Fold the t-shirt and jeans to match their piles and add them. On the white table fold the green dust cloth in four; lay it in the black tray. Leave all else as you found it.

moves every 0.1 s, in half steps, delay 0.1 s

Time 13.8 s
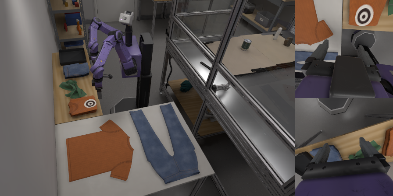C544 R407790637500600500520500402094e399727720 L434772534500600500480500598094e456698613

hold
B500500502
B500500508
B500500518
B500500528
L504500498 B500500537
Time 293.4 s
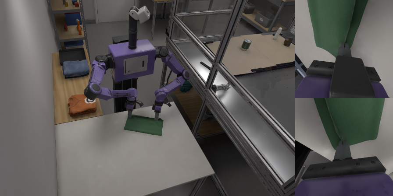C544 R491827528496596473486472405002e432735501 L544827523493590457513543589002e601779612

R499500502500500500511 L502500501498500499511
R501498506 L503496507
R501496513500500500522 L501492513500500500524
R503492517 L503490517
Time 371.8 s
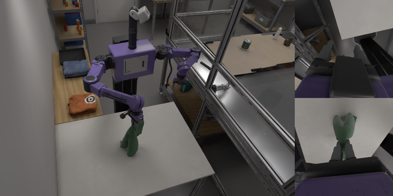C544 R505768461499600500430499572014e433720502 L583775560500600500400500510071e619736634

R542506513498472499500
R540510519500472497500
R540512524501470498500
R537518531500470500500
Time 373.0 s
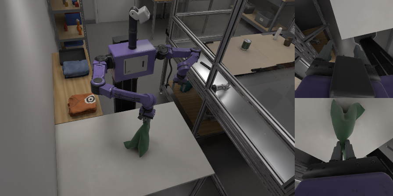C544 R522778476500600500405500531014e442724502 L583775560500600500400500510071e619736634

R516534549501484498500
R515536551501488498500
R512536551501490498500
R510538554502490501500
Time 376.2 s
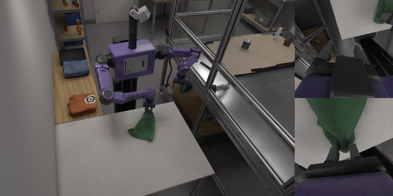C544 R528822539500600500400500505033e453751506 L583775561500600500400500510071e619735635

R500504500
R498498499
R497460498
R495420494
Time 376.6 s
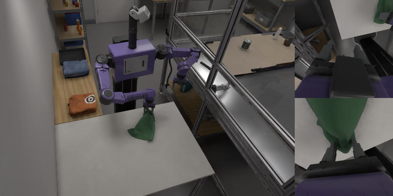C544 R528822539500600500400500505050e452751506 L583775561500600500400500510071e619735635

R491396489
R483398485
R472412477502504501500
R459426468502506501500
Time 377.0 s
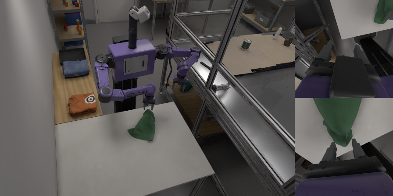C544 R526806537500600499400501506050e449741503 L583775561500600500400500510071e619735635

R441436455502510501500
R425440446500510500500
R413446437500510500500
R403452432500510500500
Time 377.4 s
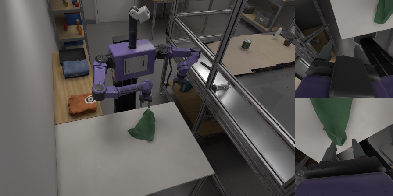C544 R518796530500600500401500510050e439737501 L583775560500600500400500510071e619735635

R397460428500510503500e382478513
R396468425500510503500
R398480426500510503500
R404488428500510500500
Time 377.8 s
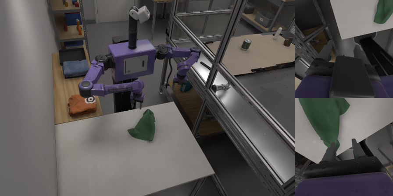C544 R502789519500600500401500516050e419732503 L583775561500600500400500510071e619736635

R407496430500512500500
R410500430499514502500
R411500428499514502500
R411500428499514502500
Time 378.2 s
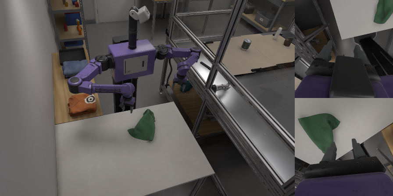C544 R484787505501600500403501523050e398730511 L583775560500600500400500510071e619736634

R411500428500512500500
R412500427500514500500
R411500426499514502500
R416500429499512502500
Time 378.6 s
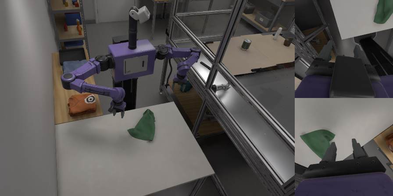C544 R469787493501600500405501531050e388730519 L583775561500600500400500510071e619736634

R439500448499508502500
hold
hold
hold
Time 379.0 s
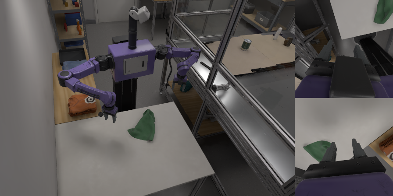C544 R459787484500600500406500535050e384730522 L583775560500600500400500510071e620736634

hold
hold
hold
R512504504500488500500
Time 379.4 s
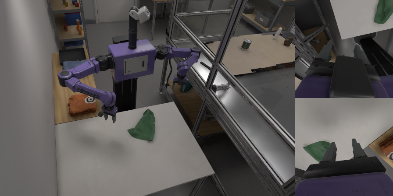C544 R460787484500600500406500535050e384730522 L583775561500600500400500510071e620736634

R524508508500476500500
R535514510500466500500
R539520511500464500497
R539526511500462500500e525510476
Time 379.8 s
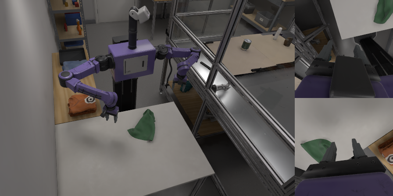C544 R463788485500600500403500525050e386730520 L583775561500600500400500510071e619736634

R541530512500462500500
R541534515500462500500
R544538514500464500500
R545542516500464500500
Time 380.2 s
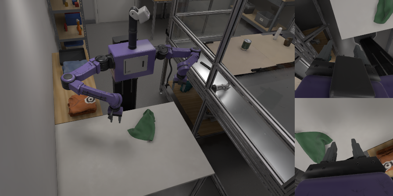C544 R470794488500600500400500500047e392732515 L583775560500600500400500510071e619736634

R545544516501462498500
R545546516501462498500
R545550516500462500497
R548554515500464500500
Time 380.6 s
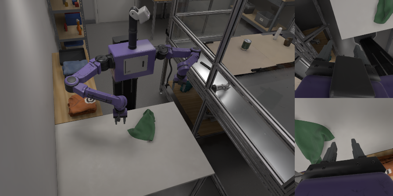C544 R478801490500600500402500479047e399734511 L583775560500600500400500510071e619736634

R550560516498464499500
R552568518498464499500
R549570518498466499500
R537554514500476500500
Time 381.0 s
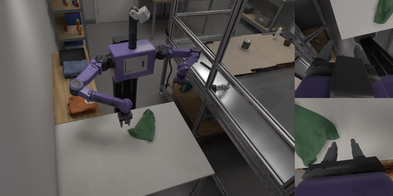C544 R487812493500600500409500458044e408738507 L583775560500600500400500510071e619736634

hold
hold
hold
hold
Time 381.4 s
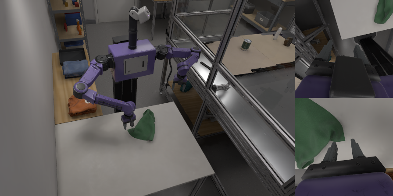C544 R490817494500600500413499451044e410739506 L583775560500600500400500510071e619736634

hold
R505512504501500498500
R511522505502500497500
R513532507504500495500e506528502
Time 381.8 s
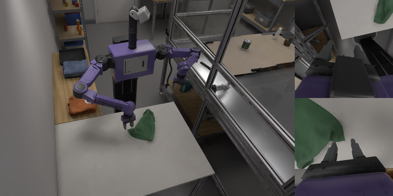C544 R490817495500600500413500451044e410739506 L583775560500600500400500510071e619736634

R514534505502500494500e506526502
R509536504
R508538503
R505538504501500498500
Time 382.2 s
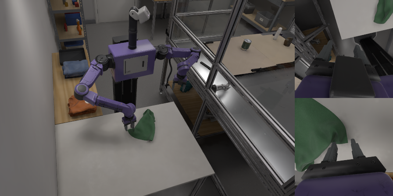C544 R493824496503600501413503451044e412744506 L583775560500600500400500510071e620736634

R505536504
R502524501
R500512500500500500497
R502504501
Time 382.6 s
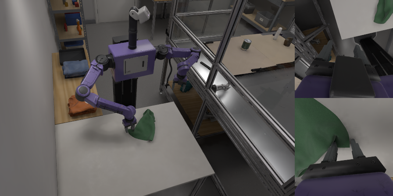C544 R493829496503600502413504451044e413746506 L583775561500600500400500510071e620736634

R503504502501500498492
R508504503
R509504504501500498486
R511504505
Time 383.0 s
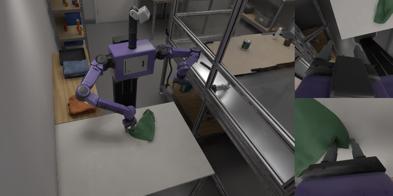C544 R493829496503600502412503452032e414746506 L583775561500600500401500510071e620736634

R510504507501498498492
R510504507
R506504505502500497496
R508504506
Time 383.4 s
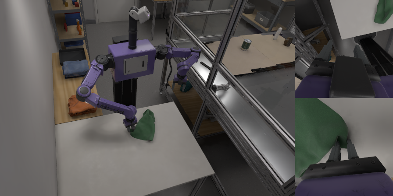C544 R495829497503600502413504451024e414746506 L583775561500600500400500510071e619736634

R506504505501500498493
R508504506
R509504504501500498495
R509502504
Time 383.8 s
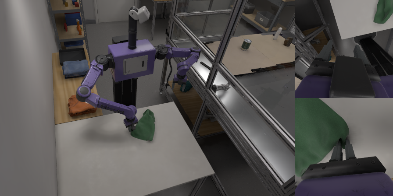C544 R496829498504600502413505451010e415747506 L583775561500600500400500510071e620736634

R506502505501500498497
R505502504
R505502504500500500495
R506500505
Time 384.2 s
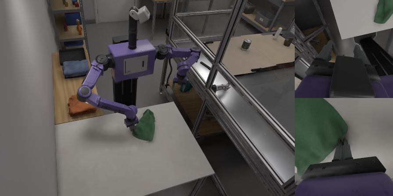C544 R497829498505600503413506451002e416747505 L583775561500600500400500510071e620736634

R506500505
R505500504501500498500
hold
hold
